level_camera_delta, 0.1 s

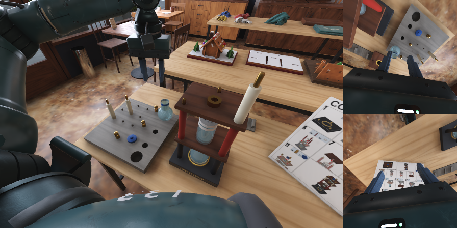R 451 169 36, -1 100 0, -78 -1 63, 88. L -57 230 402, 0 100 1, -99 0 14, 42. Base. Head 27 45. Camera 1273, 0 70 71, 100 0 0

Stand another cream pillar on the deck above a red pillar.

R500500500 L467531528500500500500 B500500500
